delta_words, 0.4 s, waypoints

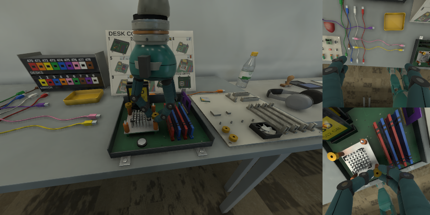R -17 155 214, 0 100 1, 97 0 -25, 8, tips 0 -13 145, 12 12 147, -12 12 147. L -425 -79 259, -1 100 0, 99 1 14, 126, tips 0 75 145, 12 -74 147, -12 -74 147. Base. Head -8 33. Camera 234, 0 54 84, 100 0 0

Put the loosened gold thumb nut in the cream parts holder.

R right 22 up 23 near 1 cw 8 close 8t500511496i500491497m500490496 L right 0 B500500500
